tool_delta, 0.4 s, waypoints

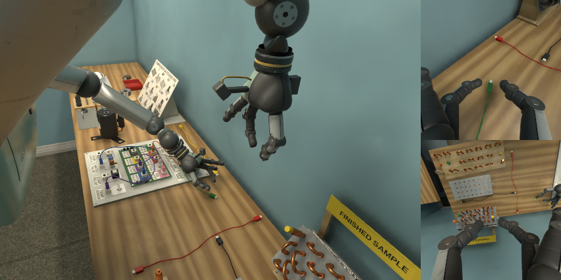R 106 284 445, 0 100 0, -36 0 93, 27, tips 0 -23 145, 23 103 129, 0 21 147, -23 103 129. L 33 732 855, 71 63 -31, -44 5 -90, 31, tips 0 25 145, 23 -103 129, 0 -24 146, -23 -102 130. Base. Camera 807, 3 53 85, 100 -5 0

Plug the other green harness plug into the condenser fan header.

R500500500500500500501t500500500i500500500m500500500r500500500 L455498542497501503499t500500500m500500500r500498499 B500500500
